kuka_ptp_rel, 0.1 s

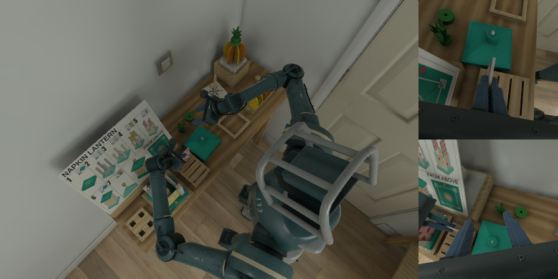R joints 65 65 -62 130 -126 71 49, 480 -212 256, 65 18 -74, 27 -96 0, 50. L joints 62 14 -69 73 -89 72 -56, 484 -67 122, -17 -59 -79, -96 27 0, 3. Torso joints 434. Base. Camera 205 239 1247, 17 -35 -92, -90 -44 1

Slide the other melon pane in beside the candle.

L: PTP_REL {A1 0.96, A2 1.42, A3 0.38, A4 2.99, A5 -0.61, A6 -0.18, A7 4.71}
L: GRIP(0.2)
